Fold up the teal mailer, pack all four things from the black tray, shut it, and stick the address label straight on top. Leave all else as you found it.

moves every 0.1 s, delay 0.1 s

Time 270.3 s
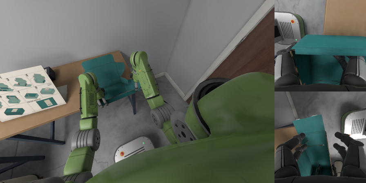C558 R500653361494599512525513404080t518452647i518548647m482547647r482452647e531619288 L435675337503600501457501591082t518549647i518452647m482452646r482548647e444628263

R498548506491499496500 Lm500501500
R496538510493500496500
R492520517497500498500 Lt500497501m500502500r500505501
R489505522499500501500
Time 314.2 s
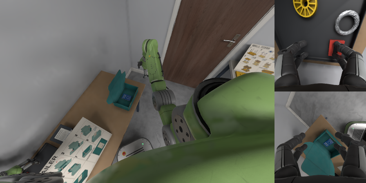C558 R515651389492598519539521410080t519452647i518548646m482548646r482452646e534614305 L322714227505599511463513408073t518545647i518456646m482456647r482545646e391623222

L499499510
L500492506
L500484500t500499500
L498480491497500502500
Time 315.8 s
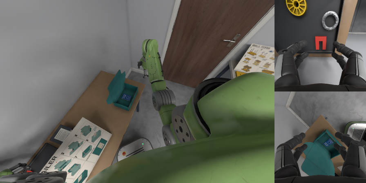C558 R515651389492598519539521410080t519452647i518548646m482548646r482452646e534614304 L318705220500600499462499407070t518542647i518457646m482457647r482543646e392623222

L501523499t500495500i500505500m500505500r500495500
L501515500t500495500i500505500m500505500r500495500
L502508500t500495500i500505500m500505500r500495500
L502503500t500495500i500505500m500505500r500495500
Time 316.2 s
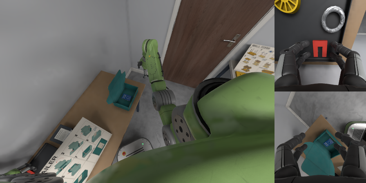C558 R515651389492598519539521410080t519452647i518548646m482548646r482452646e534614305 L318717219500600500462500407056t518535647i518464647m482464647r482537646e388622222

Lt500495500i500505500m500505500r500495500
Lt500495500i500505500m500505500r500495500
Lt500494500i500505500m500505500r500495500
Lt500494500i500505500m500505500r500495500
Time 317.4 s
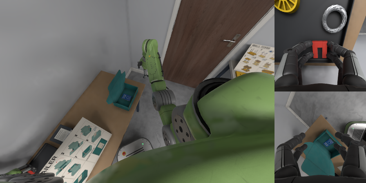C558 R515651389492598519539521410080t519452647i518548646m482548646r482452646e534614304 L318717219500600500462500407037t518525647i518472646m482473646r482526646e388622222

L501477500
L502473499
L501472499
L501481500
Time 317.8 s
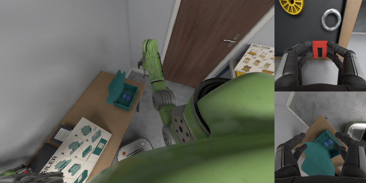C558 R515651389492598519539521410080t519452647i518548646m482548646r482452646e534614304 L318709219500600500462500407037t518525647i518472646m482473646r482526646e392623222

hold
hold
hold
hold
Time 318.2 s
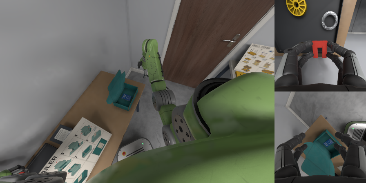C558 R515651389492598519539521410080t519452647i518548646m482548646r482452646e534614305 L318704219500600500462500407037t518525647i518472646m482473646r482526646e393623222

hold
L502498499
hold
L501499499
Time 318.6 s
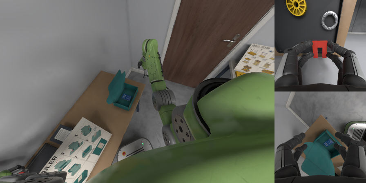C558 R515651389492598519539521410080t519452647i518548646m482548646r482452646e534614304 L318704219500600500462500407037t518525647i518472646m482473646r482526646e393623222

hold
L501499499
L503498503
L513492522500505500500
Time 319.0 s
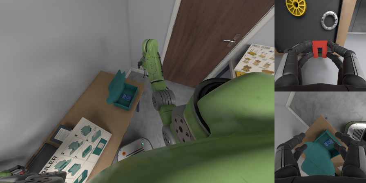C558 R515651389492598519539521410080t519452647i518548646m482548646r482452646e534614305 L318704219500600500462500407037t518525647i518472646m482473646r482526646e393623222

L523486543500510500500
L529483553500511500500
L530482555500511500500
L529482555500512500500
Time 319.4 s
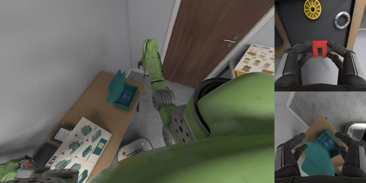C558 R515651389492598519539521410080t519452647i518548646m482548646r482452646e534614305 L326699235500600500452500412037t518525647i518472646m482473646r482526646e403627228

L528482554501512500500
L531483551501512499500
L535483548500512499500
L540482546500512499500
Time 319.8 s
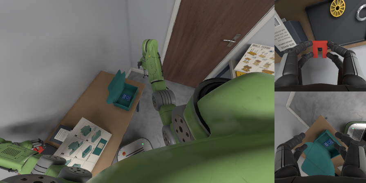C558 R515651389492598519539521410080t519452647i518548646m482548646r482452646e533614304 L338692257499600500437500422037t518525647i518472646m482473646r482526646e413629235

L543482544501512499500
L545482542501512500500
L545482542500512500500
L545482541500512499500
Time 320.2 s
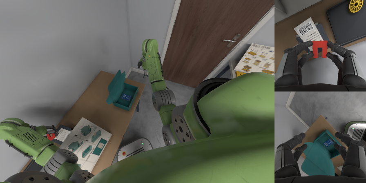C558 R515651389492598519539521410080t519452647i518548646m482548646r482452646e533614304 L356684277499600500424499435037t518525647i518472646m482473646r482526646e424630239

L544482541501511499500
L544482542501511499500
L545482541500512499500
L547484538500512499500
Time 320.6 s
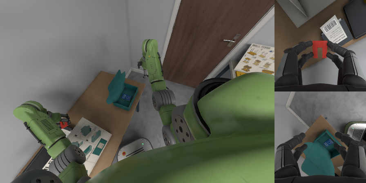C558 R514651389492598519539521410080t519452647i518548646m482548646r482452646e533614304 L375677295499600500414499449037t518525647i518472646m482473646r482526646e431628242

L550487533500512499500
L554490526501512499500
L559493519501512499500
L561496515500511499500
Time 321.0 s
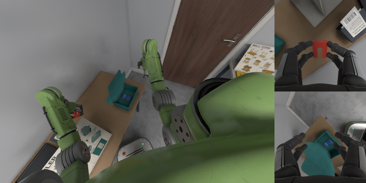C558 R514651388492598519539521410080t519452647i518548646m482548646r482452646e533614304 L397671309499600500406499465037t518525647i518472646m482473646r482526646e437626245

L561499514500511499500
L561506511500512499500
L560512507500512499500
L560516504501512499500
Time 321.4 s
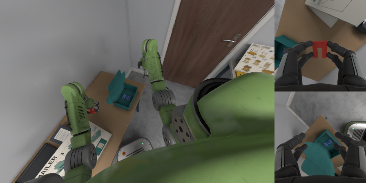C558 R514651389492598519539521410080t519452647i518548646m482548646r482452646e533614304 L424671316499600500402499482037t518525647i518472646m482473646r482526646e444628244

L560518503501512499500
L560518503500512499500
L560518504500512499500
L560518504501511499500
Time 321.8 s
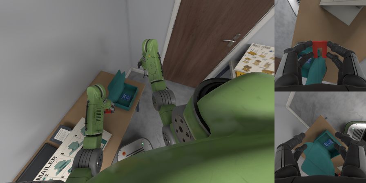C558 R514651389492598519539521410080t519452647i518548646m482548646r482452646e533614304 L450679318499600500400499500037t518525647i518472646m482473646r482526646e450632242

L556518506501511499500
L540516515500511499500
L522514525500510499500
L505511535501510499500
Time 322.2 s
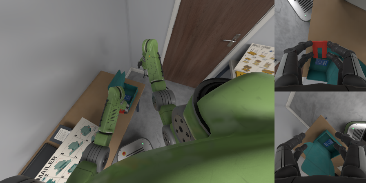C558 R514651389492598519539521410080t519452647i518548646m482548646r482452646e533614304 L472686321499600500402499517037t518525647i518472646m482473646r482526646e455635247

L494510542501509499500
L489509545501509499500
L487510543501508499500
L490513534501506500500
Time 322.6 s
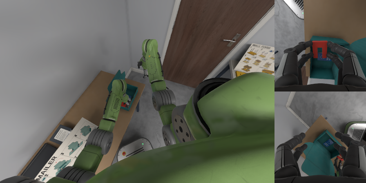C558 R514651389492598519539521410080t519452647i518548646m482548646r482452646e533614304 L473691338499600499405500531037t518525647i518472646m482473646r482526646e458632263

L493518523501504500500
L495523510502502500500
L497527502502501500500
L498530499
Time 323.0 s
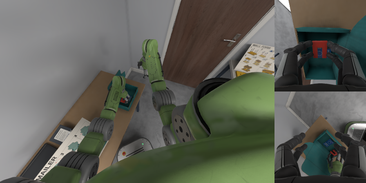C558 R514651388491598519539521410080t519452647i518548646m482548646r482452646e533614303 L470700349500600499407500538037t518525647i518472646m482473646r482526646e458629273

L498530499
L498527499
L499521499
L500515499
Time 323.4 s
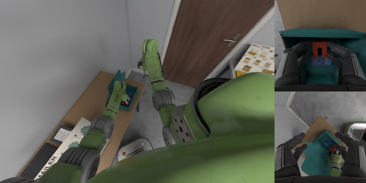C558 R514651388491598519539521410080t519452647i518548646m482548646r482452646e533614304 L470713350499600500408499538037t518525647i518472646m482473646r482526646e458630276

L500510499
hold
L499500498
hold
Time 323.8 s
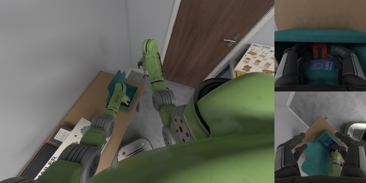C558 R514651388491598519539521410080t519452647i518548646m482548646r482452646e533614303 L470718349499600500407499538037t518525647i518472646m482473646r482526646e458630277

hold
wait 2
L499499499
L498499499
hold
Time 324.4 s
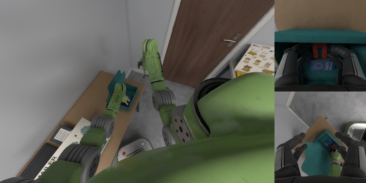C558 R514651388491598519539521410080t519452647i518548646m482548646r482452646e533614304 L470718349499600500407499538037t518525647i518472646m482473646r482526646e458630277

hold
hold
Lt500494499i500509498m500509498r500492499
Lt500501500i500501500m500501500r500499500
Li500499500m500499500r500501500
